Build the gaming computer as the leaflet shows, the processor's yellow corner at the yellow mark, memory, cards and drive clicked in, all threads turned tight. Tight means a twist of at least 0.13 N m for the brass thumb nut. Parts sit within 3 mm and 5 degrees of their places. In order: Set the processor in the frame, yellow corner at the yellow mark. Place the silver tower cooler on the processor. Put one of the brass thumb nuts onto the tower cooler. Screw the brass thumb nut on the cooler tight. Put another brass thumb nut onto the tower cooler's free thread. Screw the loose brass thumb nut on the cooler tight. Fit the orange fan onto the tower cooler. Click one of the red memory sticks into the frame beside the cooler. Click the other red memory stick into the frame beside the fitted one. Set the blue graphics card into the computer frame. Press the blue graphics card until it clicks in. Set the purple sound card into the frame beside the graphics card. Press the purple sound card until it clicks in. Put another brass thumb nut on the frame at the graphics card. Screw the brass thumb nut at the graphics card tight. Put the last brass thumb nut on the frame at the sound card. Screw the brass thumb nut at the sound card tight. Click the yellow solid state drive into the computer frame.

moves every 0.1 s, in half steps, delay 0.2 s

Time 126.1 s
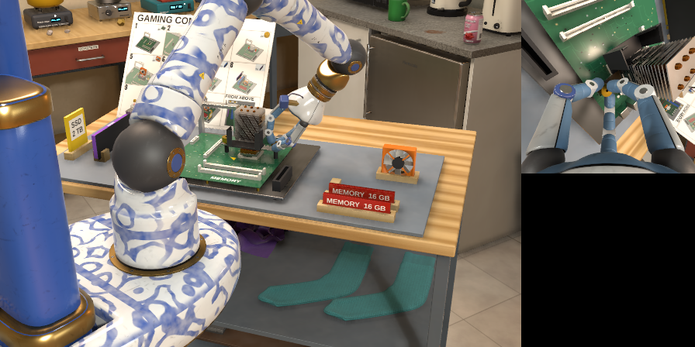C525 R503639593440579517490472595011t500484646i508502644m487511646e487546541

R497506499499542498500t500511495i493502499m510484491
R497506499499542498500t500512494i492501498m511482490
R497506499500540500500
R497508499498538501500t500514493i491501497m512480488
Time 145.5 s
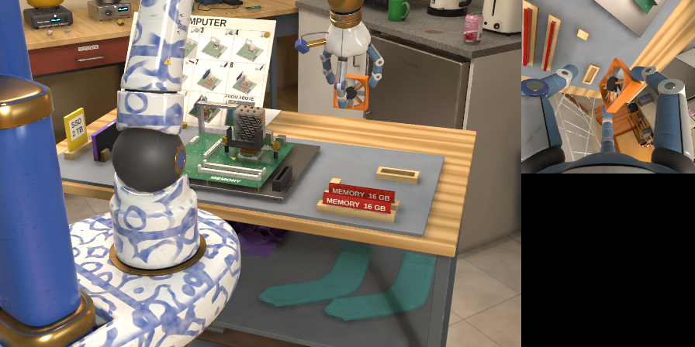C525 R534602577511595530532468589083t500444647i541521648m459522648e464521512

R379498518
R380498517500502500500
R383500518
R385504517
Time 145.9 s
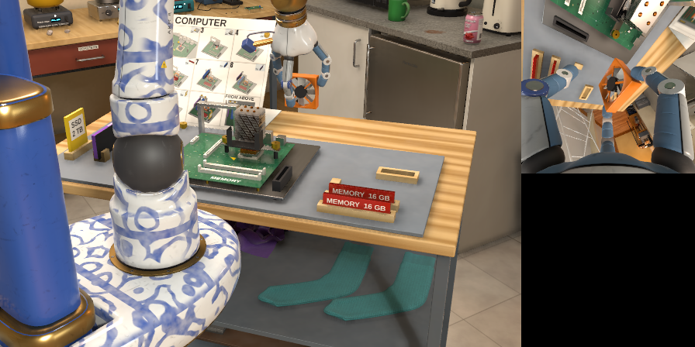C525 R512602580511595530532468589083t500444647i541521648m459522648e459518501

R396522516
R416544512
R449556506
R479556502
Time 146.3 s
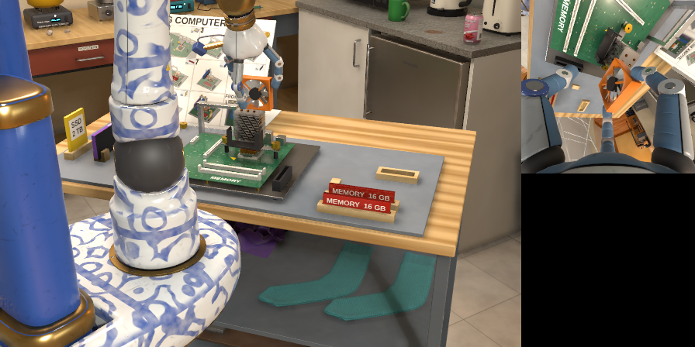C525 R489605583511595530532468589083t500444647i541521648m459522648e457517492

R493536499
hold
hold
R502500499501500502500
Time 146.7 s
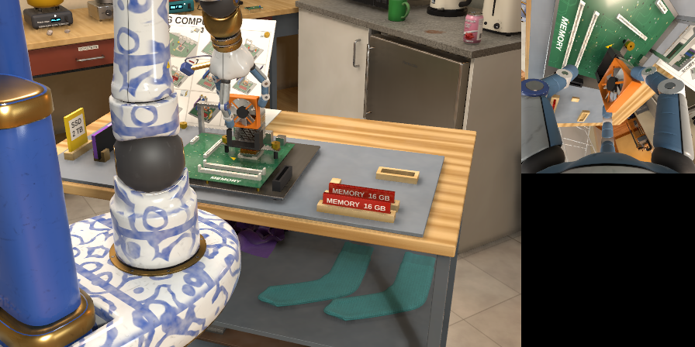C525 R484614584511595530533468589083t500444647i541521648m459522648e456517496

hold
hold
R503502505499498503500
R506506511498498505500
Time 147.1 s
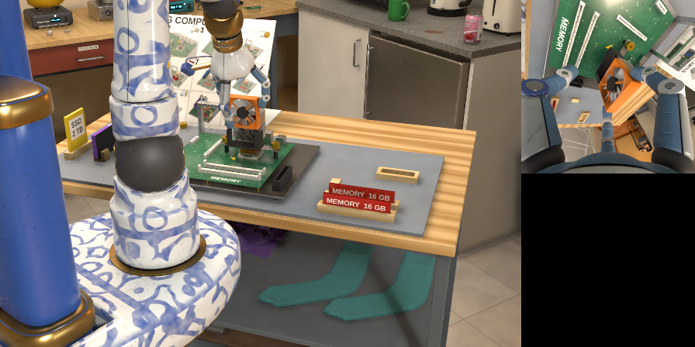C525 R484615584510595530533468589083t500444647i541521648m459522648e456517496

R505506509498498505500
hold
R502498499500500500500
hold
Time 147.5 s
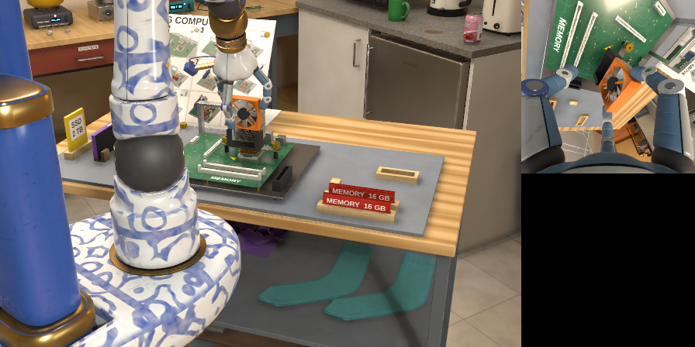C525 R485616585507595529533470590083t500444647i541521648m459522648e455517499

R500500500
R500504500
R500506500
R500508500
R497510499
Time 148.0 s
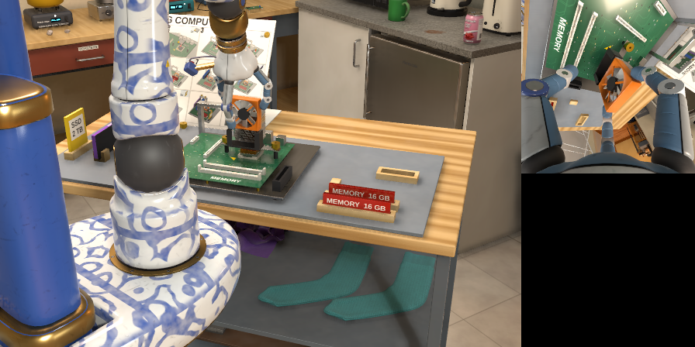C525 R485616585507595529533470590083t500444647i541521648m459522648e455517499

R499510498
R500510500
R500510500
R500510500
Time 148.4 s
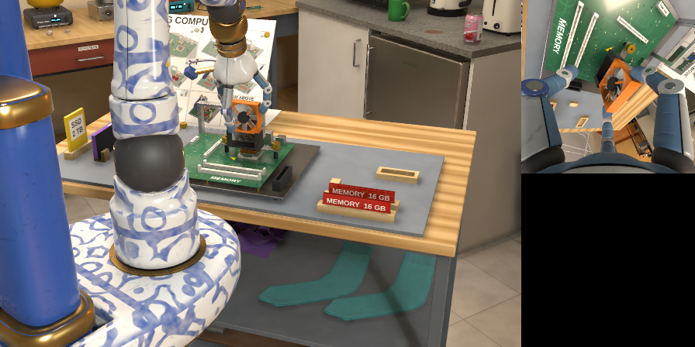C525 R484618585507595529533470590083t500444647i541521648m459522648e455518500

R500510500
R500510500
R500510500
R500508500
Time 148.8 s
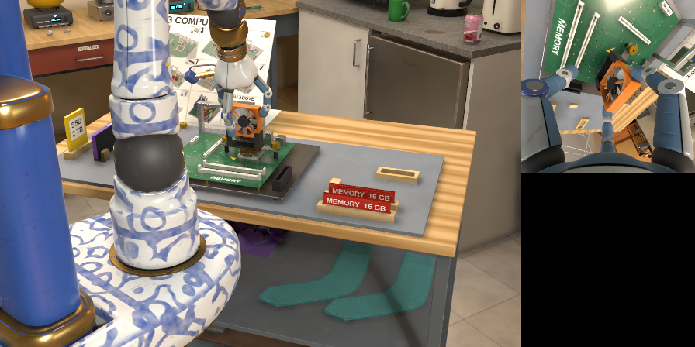C525 R485621585507595529533470590083t500444647i541521648m459522648e455518502

R500508500
R500510500
R500510500
R500510500
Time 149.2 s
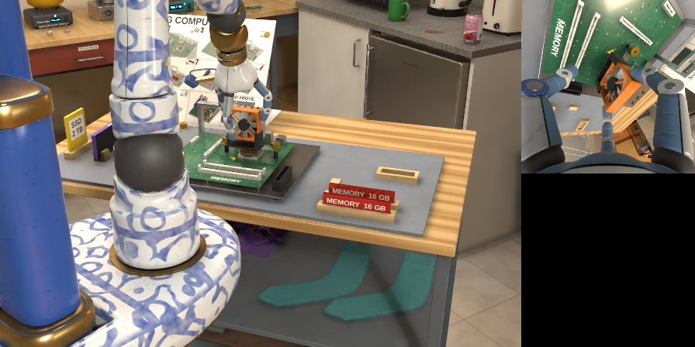C525 R485622585507595529533470590083t500444647i541521648m459522648e455518503

R499510498
R499510498
hold
hold
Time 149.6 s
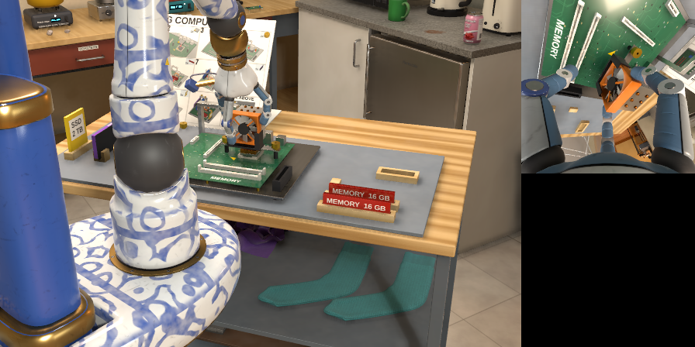C525 R484625585507595529533470590083t500444647i541521648m459522648e455519505

hold
R500500500i497499500m503499500
R500498500i499500500m501500500
R500486500t500499500i501501500m499501500
R500474500t500498500i501501500m499501500
R502464499t500497500i502502500m498501500
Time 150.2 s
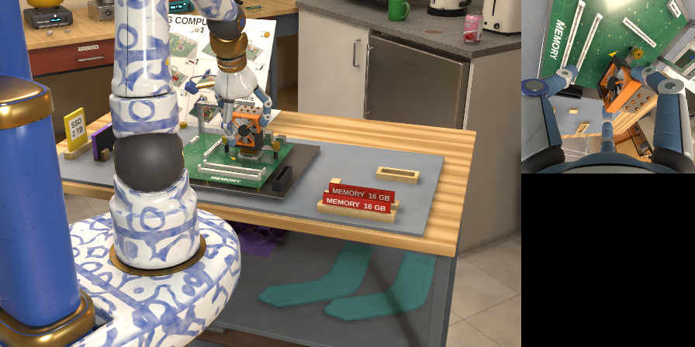C525 R484625585507595529533470590084t500444647i542521648m458522648e455519505

R502466499t500496500i502502500m497502500
R500478500i505504499m495504499
R500492500t500501500i506505499m494505499
Rt500503500i504504499m496504499
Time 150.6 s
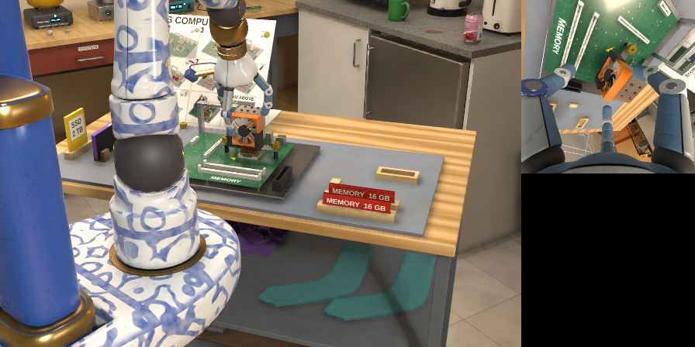C525 R485618585507595529533470590092t500440647i545524648m455524648e455518500

Rt500504500
R504500498t500505500i498500499m502500499
R520496483496500500500t500509500i493497499m507496499
R542492464492500502500t500512500i490495500m510494500
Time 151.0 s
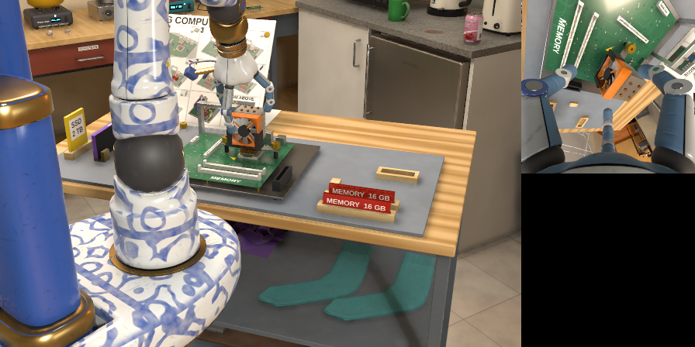C525 R485618585507595529533470590095t500444647i548527647m452528647e455518500

R569492441490500503500t500510500i490494500m511494500
R587496425487500505500t500511500i490494500m511494500
R595500419484500504500t500512500i490494500m510494500
R597500418484500504500t500512500i490494500m510494500
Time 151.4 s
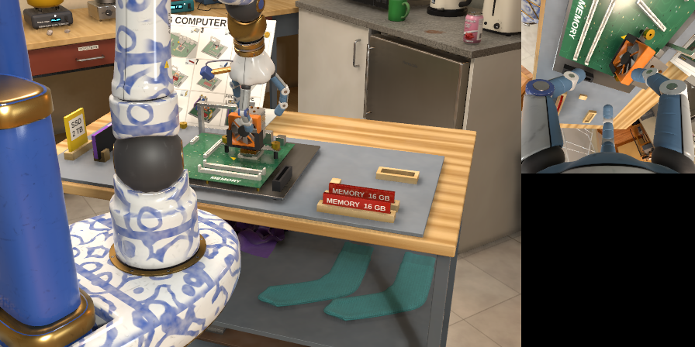C525 R495617576506597524533475591072t500456647i538522647m462522647e457517498

R597500418484500504500t500512500i490494500m510494500
R598500415484500504500t500505499i494496499m506497499e514508536
R599502417485500501500t500516494i480488491m520489491e518512547
R594506421485500501500t500502500i497498500m503499500
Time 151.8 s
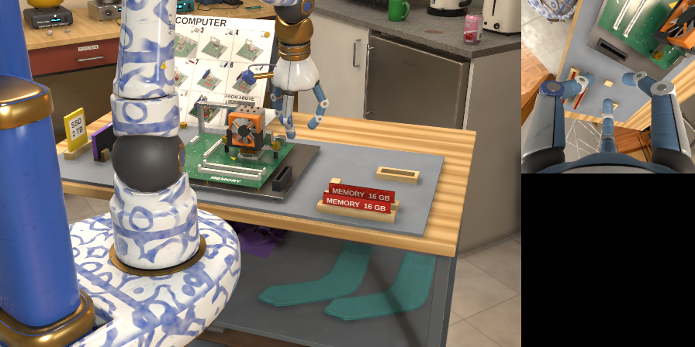C525 R519617556502599512533488593042t500472646i525515647m475514646e461518502

R587524425485502501500t500509497i489494495m511493495
R575544436488502502500t500495503i507504504m493504504
R554568456491500500500
R532582474493500499500
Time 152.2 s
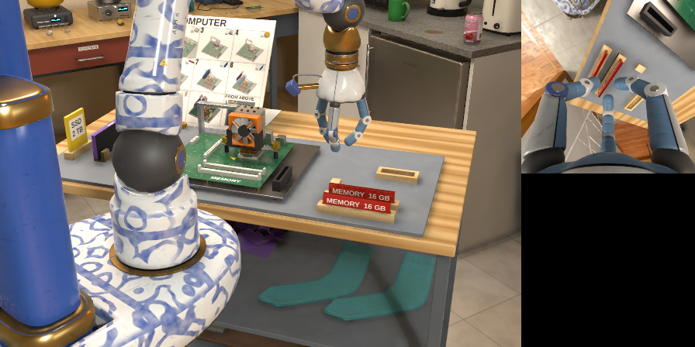C525 R535620542500600504534496594021t500480644i515509643m485509643e466521510

R512580489i503502501
R503566496
R499538498
hold
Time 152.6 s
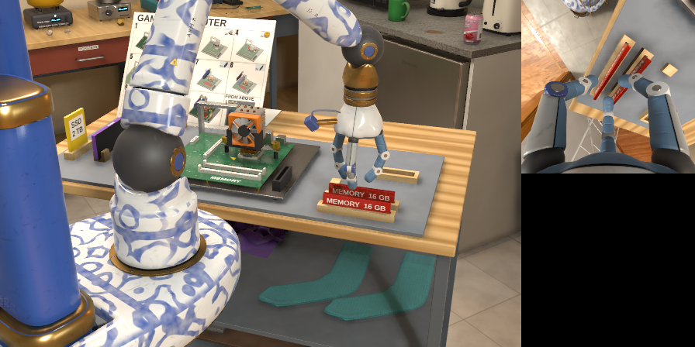C525 R541638537500600500534500594036t500474647i523513646m478513646e476528522

R500500500
hold
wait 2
R505514504
R509528509
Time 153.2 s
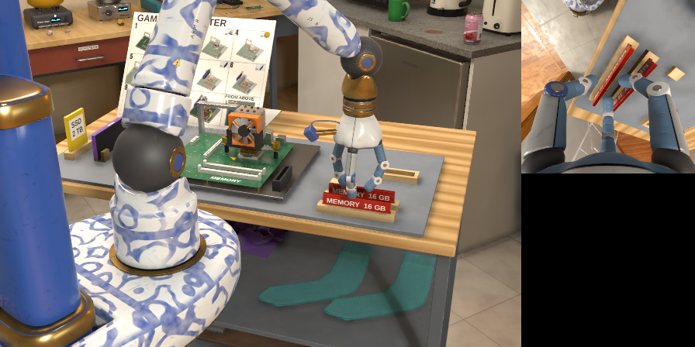C525 R541640537500600500534500594036t500474647i523513646m478513647e477529523

R508534507502500499500
R502532504
R500518500
R500506500
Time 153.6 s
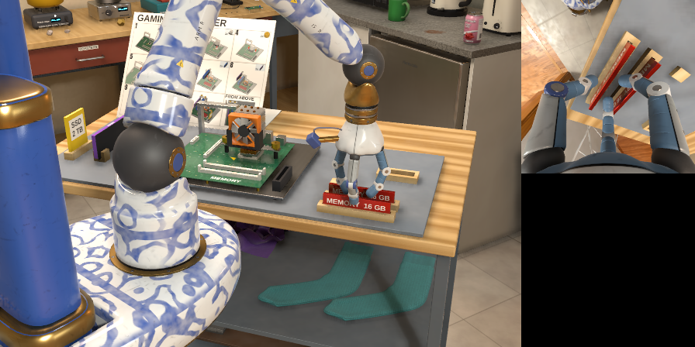C525 R542645538500600500534500594036t500474647i523513646m478513647e480532526

hold
hold
Rt500505500i496498500m504497500
hold
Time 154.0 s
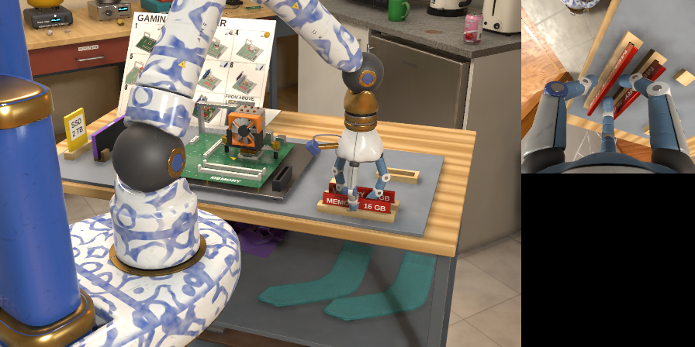C525 R542647538500600501534499594036t500474647i523513646m478513647e481532526

Rt500505500i496498500m504497500
Rt500505500i496497500m504498500
Rt500505500i496497500m504498500
Rt500505500i496497500m505498500
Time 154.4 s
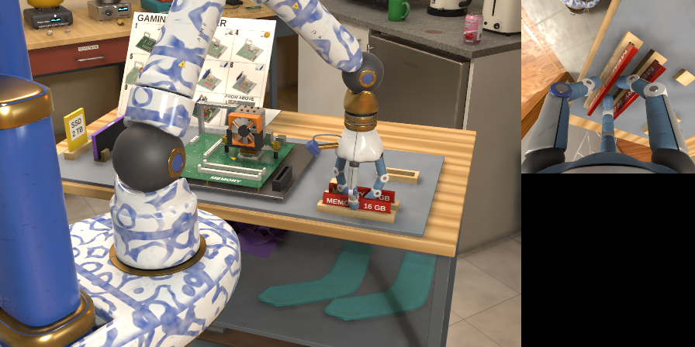C525 R542647538501600501534499594026t500480647i519511647m482510647e481532526

Rt500505500i496498500m505498500
Rt500505500i495498500m505497500
Rt500505500i495498500m505497500
Rt500500499i495497500m505497500
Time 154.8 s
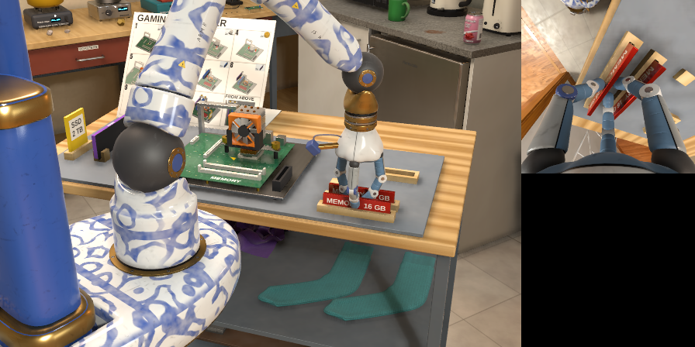C525 R542647538501600501534499594015t500486647i514508647m487508647e481532526

Rt500499499i500499499m505496499
Ri501500499m506495499
Rm506496499
Rt500508496i491494495m509494494
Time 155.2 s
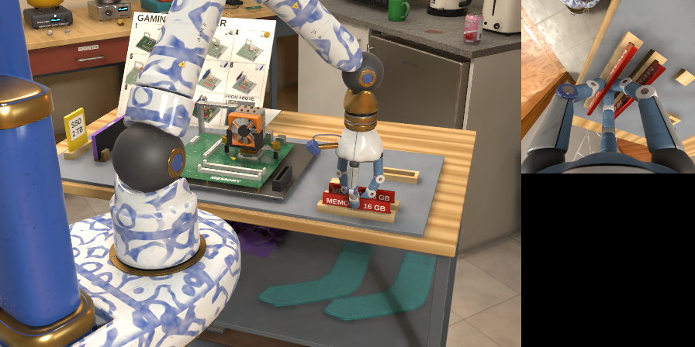C525 R542647538501600501534499594010t500485647i511507646m492506648e481532526

Rt500521488i475485482m524485479
Rt500532478i465479467m534478463
Rt500534475i465479463m534478460
Rt500533476i465479464m534478460
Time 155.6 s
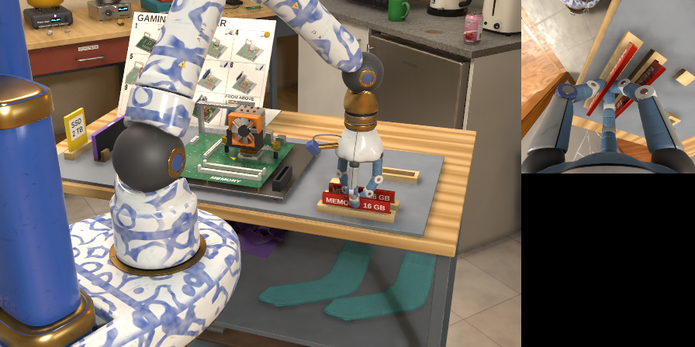C525 R542647538501600501534499594002t500487646i507505644m496504645e481532526

hold
hold
R500474500
R496448502e475482486
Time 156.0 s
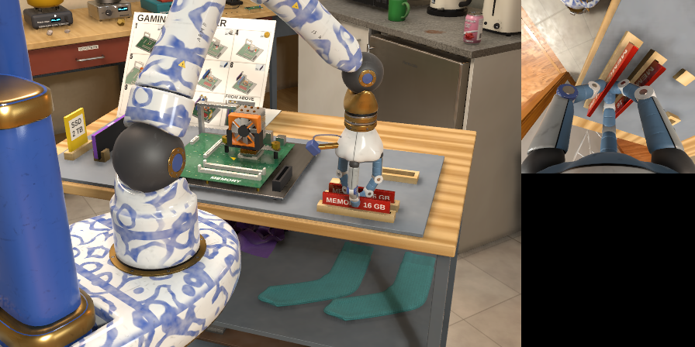C525 R542647538501600501534499594001t500488645i506505644m497505645e481532526

R481432512
R463432524
R444448536
R431468545
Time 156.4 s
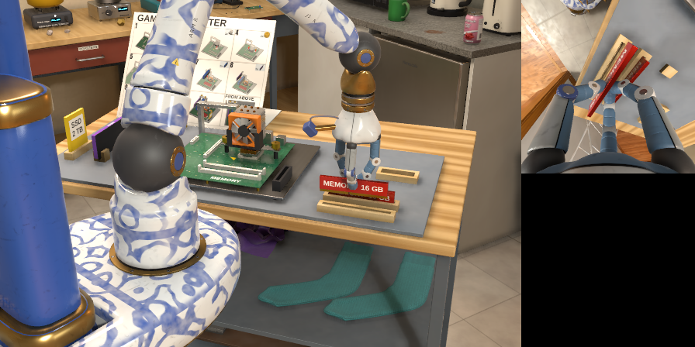C525 R539634541501600501534499594001t500488645i506505644m497505645e473526521

R423482552
R423488552
R421488552
R421488552
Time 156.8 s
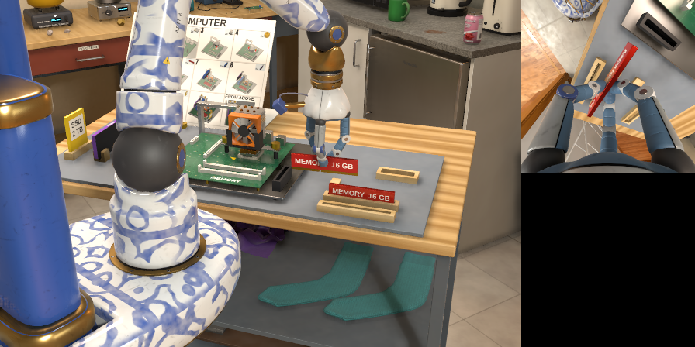C525 R523629551501600501534499594001t500488645i506505644m497505645e463522516

R421488552
R422490550e470498495
R423488552e472498499
R423488552e477500499
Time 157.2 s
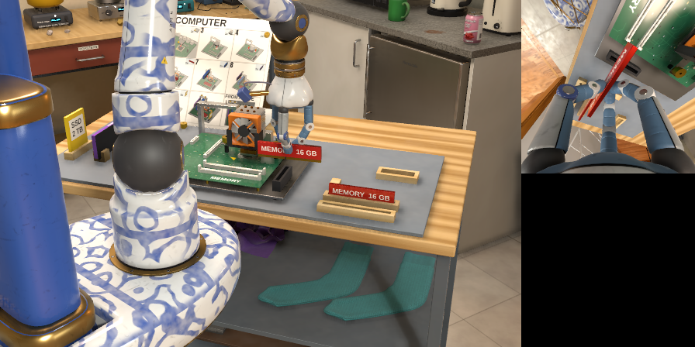C525 R506627562501600500534499594001t500488645i506505644m497505645e457521512

R425488551
R425494551
R430512548
R440534540
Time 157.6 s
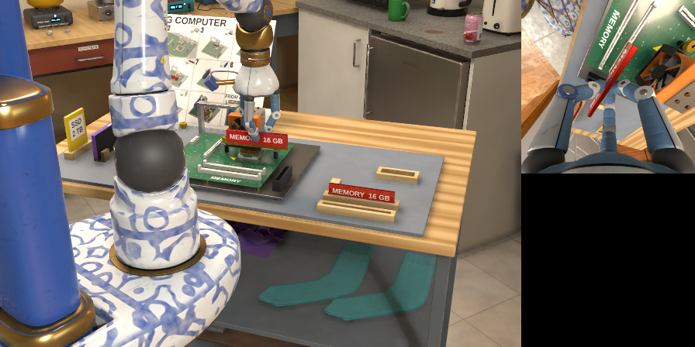C525 R490625572501600500534499594001t500488645i506505644m497505645e452521513

R463550524
R484554508
R496536502
R500512500
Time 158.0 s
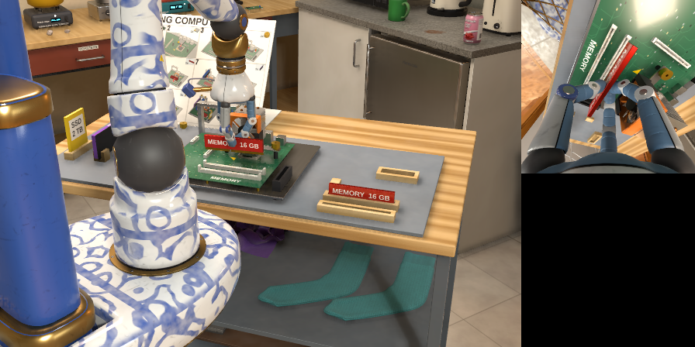C525 R481633578500600500534500594001t500488645i506505644m497505645e449523518

hold
hold
hold
hold
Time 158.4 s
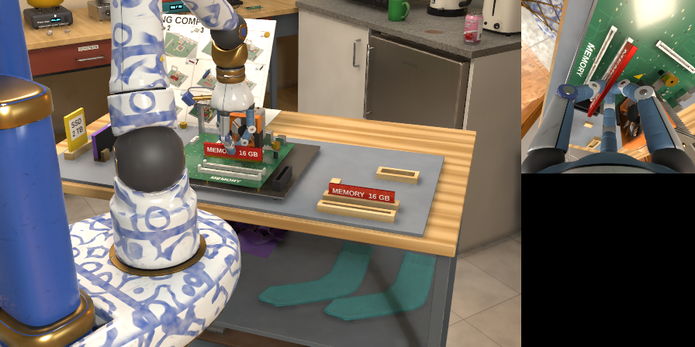C525 R481636578500600501534499594001t500488645i506505644m497505645e449524521

R501506502498504496500
R501512502495506491500
R497514504
R496510502
R498506501
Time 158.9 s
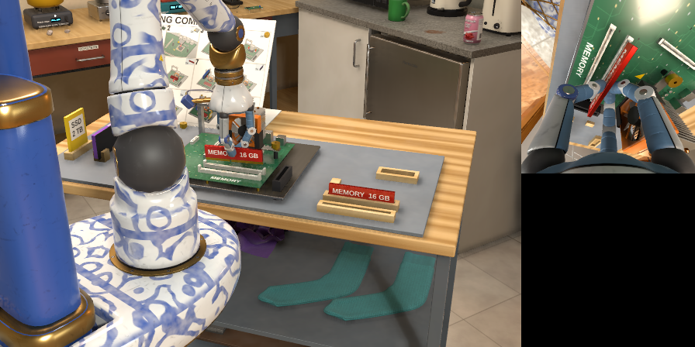C525 R480638579504600498536500593001t500488645i506505644m497505645e447525523

hold
hold
hold
R500502500
R502504499499500503500
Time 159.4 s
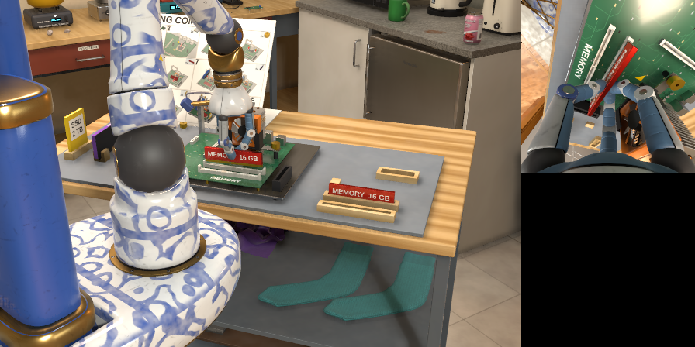C525 R480639579504600498536500593001t500488645i506505644m497505645e447526524

R502508499501500506500
R502510499
R500510500502498504500
R500512500
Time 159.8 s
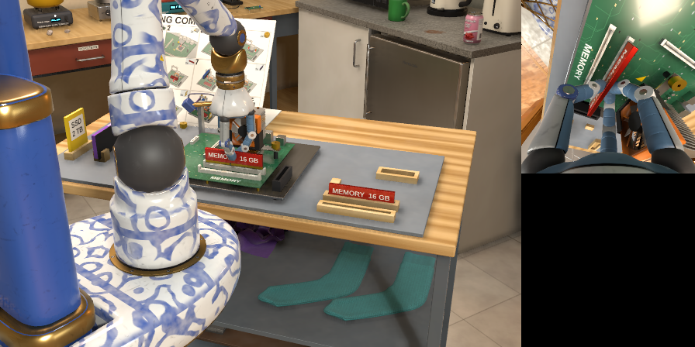C525 R481640578501600499536501593001t500488645i506505644m497505645e448526525

R500512500i466479465
R499514498t500531477
R499518498
R500520500
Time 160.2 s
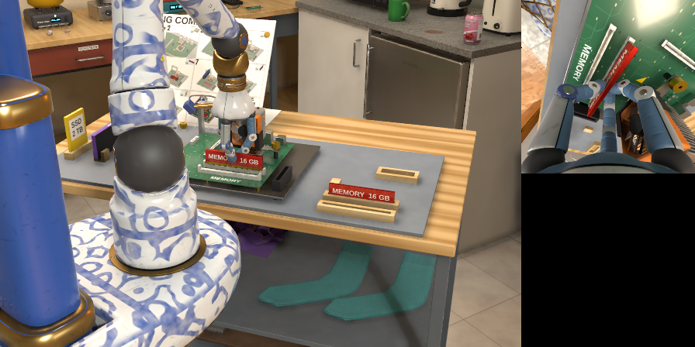C525 R481641579500600500536500593001t500489645i506505644m497505645e448526525

R500518500m534477461
R500500500
hold
hold
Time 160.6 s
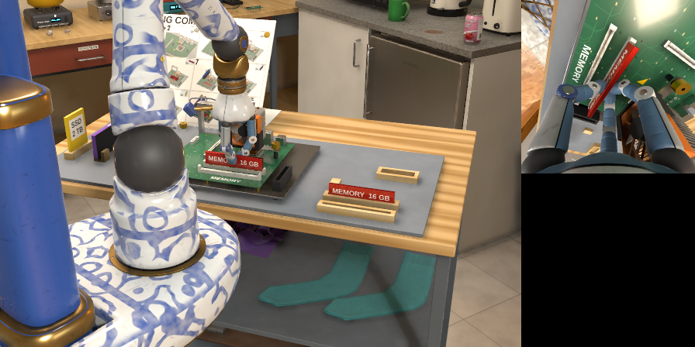C525 R481642578500600499536501593001t500489645i506505644m497505645e449526526

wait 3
R500500500t500527481i470481471m531480468
R501500502t500512493i486491490m515490489
Rt500499500i500500501m500500501
R501498502i501501500m499501500
R500488500t500499500i501501500
R499476498t500499499i501501499m499501499
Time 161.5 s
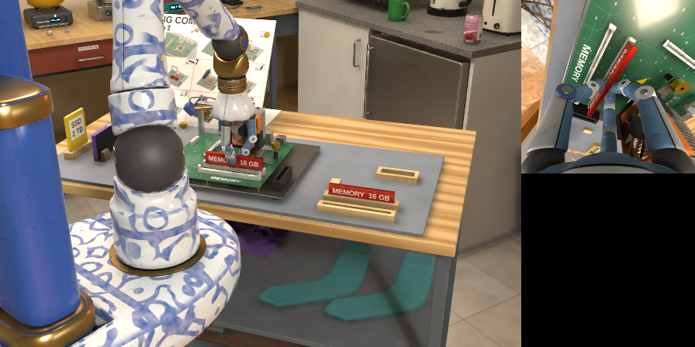C525 R481642579500600499536501593006t500486646i508506645m495506646e449526526

R498468496500498500500t500497499i503502499m497502499
R497468495503496501500t500494500i506502501m490504500
R498480496i507502502m490503501
Rt500498501i506502502
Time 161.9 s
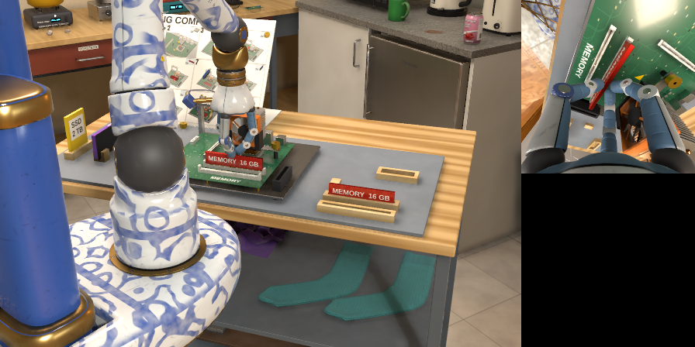C525 R481636578500600500534500594013t500482645i511508644m491508645e449524521

Rt500500501
Rm498500500
R504496498t500497500i504502500m496502500
R516480492t500494500i506503500m494503500
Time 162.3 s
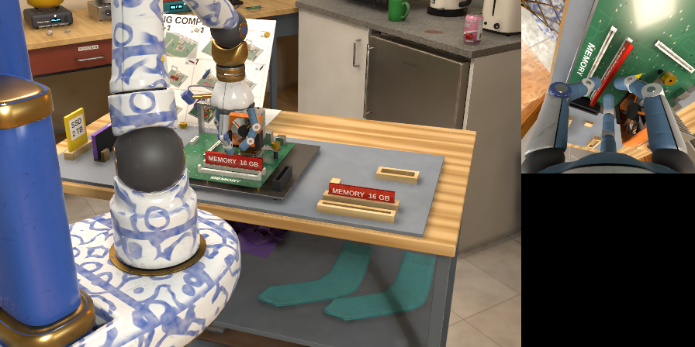C525 R480635578500600501534499594023t500480646i516510646m484510646e449524520

R536464483
R571470467
R600486454
R614494447
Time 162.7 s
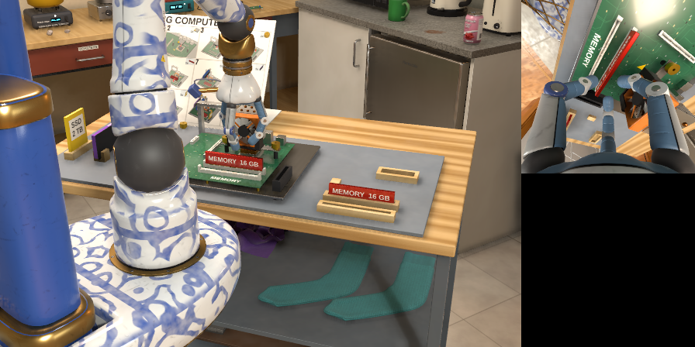C525 R488630574500600501534499594035t500474646i522513646m478513646e452522517

R615494444
R615494444497500499500e535510520
R618494445e539516527
R618496445e548518527
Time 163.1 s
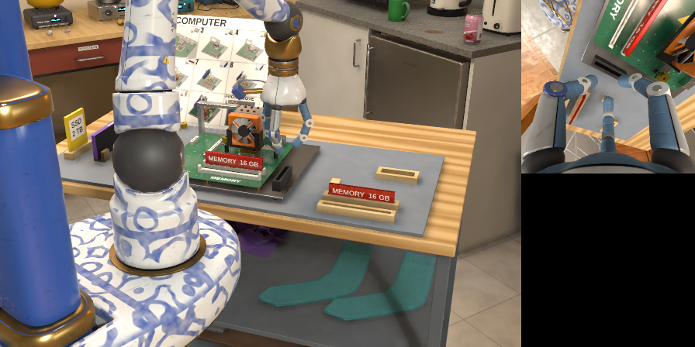C525 R510629565499600501534499594036t500474646i522513646m478513647e458522517

R613498445e554520526
R605514450
R587536459
R557556475
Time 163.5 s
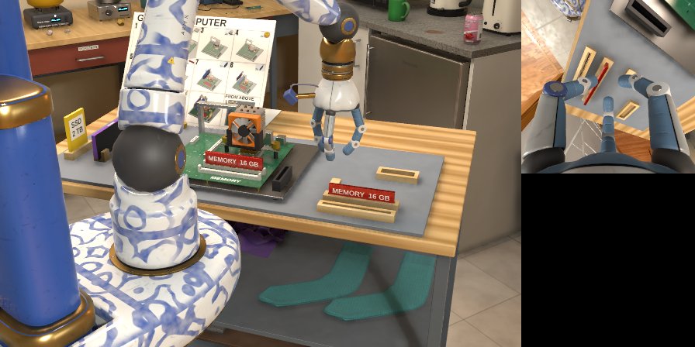C525 R535628553499600500534500594036t500474646i522513646m478513647e469526523

R526560489
R505540497
R500514500
R500500500500500500500
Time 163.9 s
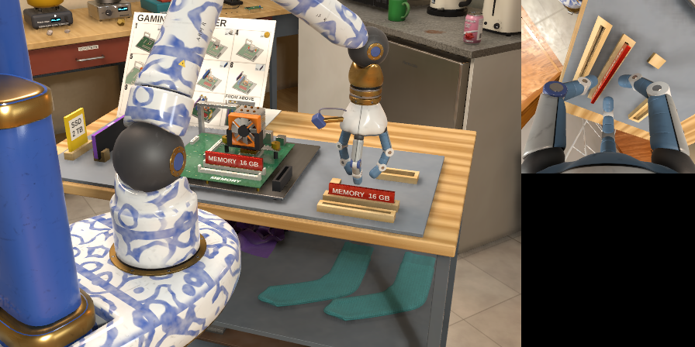C525 R545640549500600500534500594036t500474646i522513646m478513647e480533529

hold
R498500501
R498502501
R503514501
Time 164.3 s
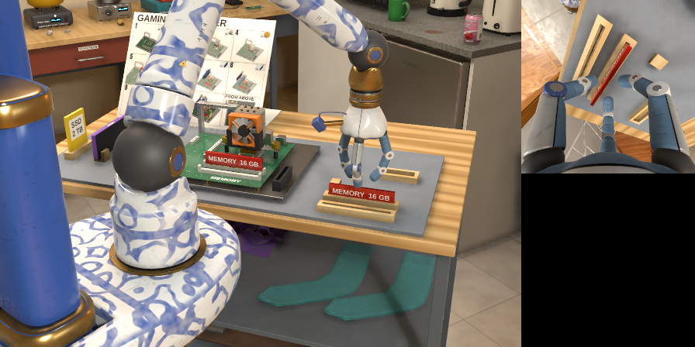C525 R545640549500600500534500594036t500474646i522513646m478513647e480533529

R507526501501500502500
R507532501
R503528501
R500516500
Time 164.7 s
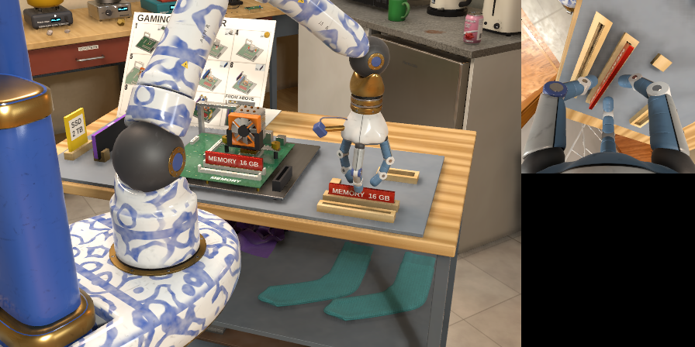C525 R546644549499600500534500594036t500474646i522513646m478513647e482534530

hold
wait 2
Rt500504500i497498500m504497500
hold
Rt500504500i497498500m504497500
